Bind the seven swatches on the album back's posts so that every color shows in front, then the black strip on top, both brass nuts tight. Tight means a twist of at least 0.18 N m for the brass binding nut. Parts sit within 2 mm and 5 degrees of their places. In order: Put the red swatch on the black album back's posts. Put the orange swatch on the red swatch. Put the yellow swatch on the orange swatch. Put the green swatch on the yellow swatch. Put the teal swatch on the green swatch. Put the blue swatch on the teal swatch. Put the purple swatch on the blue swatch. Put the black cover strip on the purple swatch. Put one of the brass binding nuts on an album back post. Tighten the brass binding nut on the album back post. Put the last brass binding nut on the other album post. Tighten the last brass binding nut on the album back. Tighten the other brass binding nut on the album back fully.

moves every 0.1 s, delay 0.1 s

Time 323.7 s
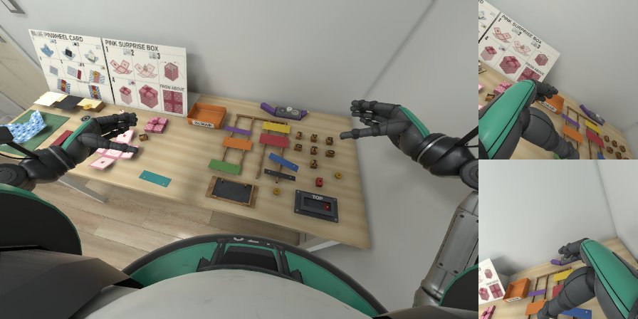C557 R568572324422539548552499585096t515488623i521606624m504606625r487607622l472604602e569602214 L432583326588533533533505406096t515512623i521394624m504394625r487393622l472396602e421592209

hold
B501504503
B503514510
B507527519
B510540528
B512550535
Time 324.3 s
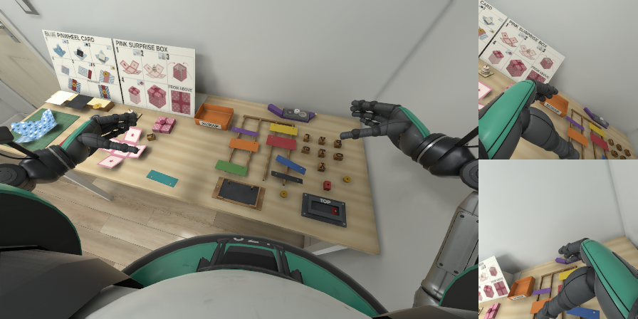C557 R567572324421539548552499585096t515488623i521606624m504606625r487607622l472604602e568602213 L431582326588534533533505406096t515512623i521394624m504394625r487393622l472396602e420592210

B512556539
B513558541
B512556540
B511550536
B509541529
